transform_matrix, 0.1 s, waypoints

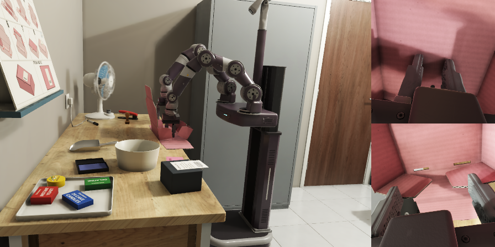R 471 -88 952, -7 0 -100, 100 6 -7, 94. L 474 67 876, 0 -7 -100, -100 0 0, 29. Base. Camera 756 1656 1281, -22 -95 -20, -97 22 6
right matrix: -0.063 0.996 -0.070 0.471 0.998 0.063 -0.002 -0.088 0.002 -0.070 -0.998 0.952; gripper: 0.094
left matrix: -0.002 -1.000 0.001 0.474 -0.998 0.002 -0.066 0.067 0.066 -0.001 -0.998 0.876; gripper: 0.029
base: 0.000 0.000 0.000

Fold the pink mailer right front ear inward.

right matrix: -0.063 0.995 -0.078 0.474 0.998 0.063 -0.001 -0.088 0.004 -0.078 -0.997 0.945; gripper: 0.089
left matrix: 0.001 -1.000 0.003 0.476 -0.997 -0.001 -0.076 0.067 0.076 -0.003 -0.997 0.869
